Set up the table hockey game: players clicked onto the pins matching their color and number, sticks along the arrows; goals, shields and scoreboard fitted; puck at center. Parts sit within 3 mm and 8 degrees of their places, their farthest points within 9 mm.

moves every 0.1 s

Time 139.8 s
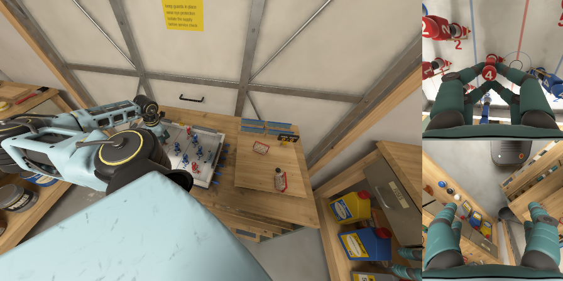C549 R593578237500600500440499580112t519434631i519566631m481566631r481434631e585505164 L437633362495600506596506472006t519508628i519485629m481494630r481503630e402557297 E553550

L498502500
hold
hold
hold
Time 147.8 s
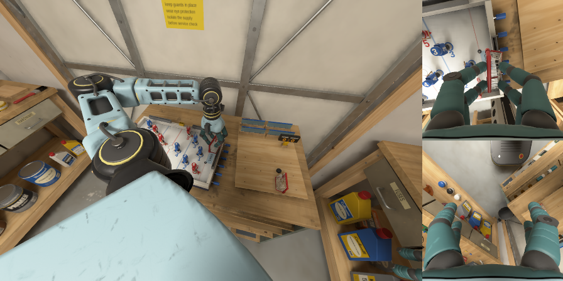C550 R593577237500600500440500580112t519434631i519566631m481566631r481434631e586505162 L502612344507600498591493459016t519517631i519484631m481484631r481517631e423552331 E553550

L481533495498486500500e487504487
L491535497499493500500e497502496
L496527498
L499515499
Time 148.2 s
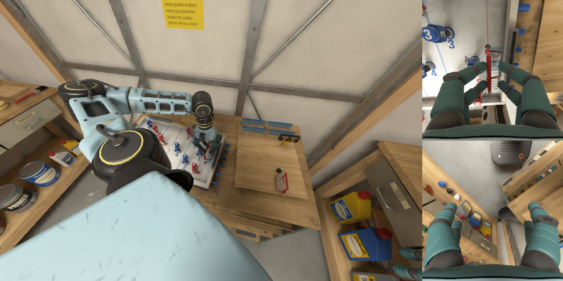C550 R593577237500600500440500580112t519434631i519566631m481566631r481434631e585505162 L497623343507600498595493471016t519517631i519484631m481484631r481517631e420554328 E553550

hold
hold
hold
hold
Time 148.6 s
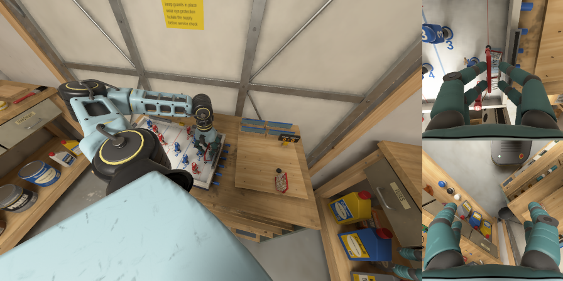C550 R593577237500600500440500580112t519434631i519566631m481566631r481434631e585505162 L497625343507600498595493471016t519517631i519484631m481484631r481517631e420554328 E553550

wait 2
L500502499500500499500
L500505499499500498500
L500506499
L500505499
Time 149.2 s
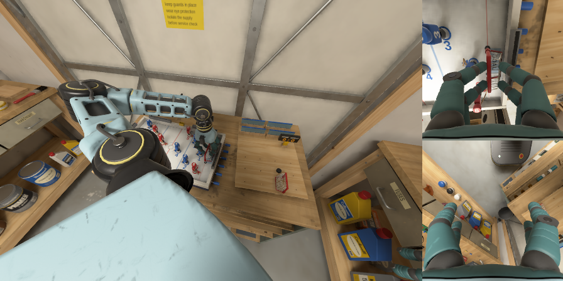C550 R593577237500600500440500580112t519434631i519566631m481566631r481434631e585505162 L497626343509600497595491471016t519517631i519484631m481484631r481517631e420554328 E553550

L500503500
hold
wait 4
L500499498
hold
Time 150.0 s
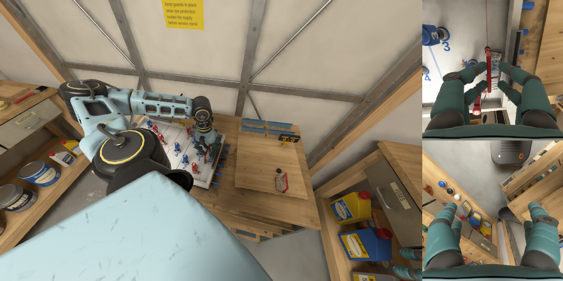C550 R593577237500600500440500580112t519434631i519566631m481566631r481434631e585505162 L498627343509600497595491471016t519517631i519484631m481484631r481517631e420554329 E553550

hold
hold
L499500499501500499500t500496498i500505498m500504499r500495499
Lt500495498i500506498m500505499r500494499
L499502499t500495498
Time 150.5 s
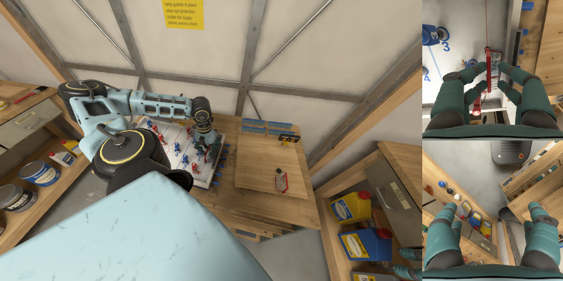C550 R593577237500600500440500580112t519434631i519566631m481566631r481434631e585505162 L498627343510600498595490471015t519516630i519484631m481484631r481516631e420554328 E553550

L499503499m500506498r500494498
L499504499i500507498
L499505499r500494498
L499507499
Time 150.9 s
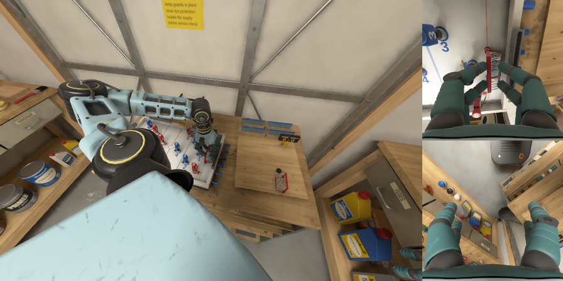C550 R593577237500600500440500580112t519434631i519566631m481566631r481434631e585505162 L497629344510599498595490471015t519516630i519485631m481485631r481516631e420554328 E553550

L499507499
L498506499
hold
hold
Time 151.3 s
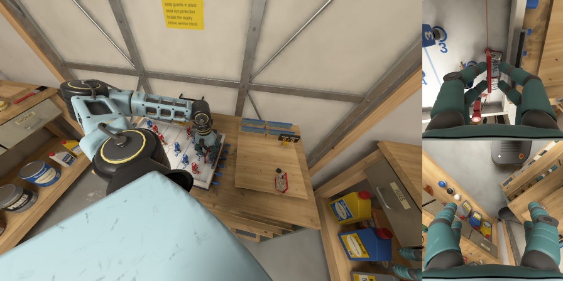C550 R593577237500600500440500580112t519434631i519566631m481566631r481434631e585505162 L497630344510600498595490471015t519516630i519485631m481485631r481516631e420554329 E553550

hold
L499499499
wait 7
Lt500497499i500504498m500503499r500495498
Lt500499500i500501500m500501500r500499500
Lt500501500i500499500m500499500r500501500
Lt500503500i500496500m500497500r500503500
Lt500504500i500496500m500496500r500504500
